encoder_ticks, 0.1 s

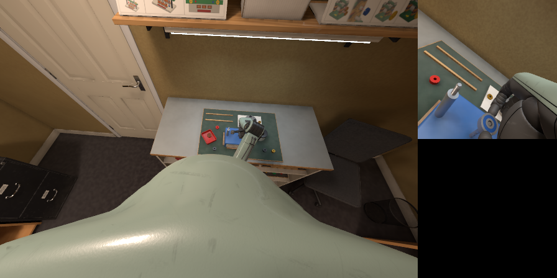R joints 28 8 103 16 -77 -24, 581 -186 126, 0 0 -100, 100 -4 0, 15, tips 22 33 128, 23 79 130, 8 54 76, -13 51 68. Torso joints 833. Camera 95 3 915, 47 2 -88, 4 -100 0
2367,2139,3215,2226,1174,1770,15,22,33,128,23,79,130,8,54,76,-13,51,68,833

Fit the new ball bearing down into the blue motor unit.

2379,2141,3179,2254,1192,1760,0,23,40,125,24,70,127,8,53,76,-13,51,68,833
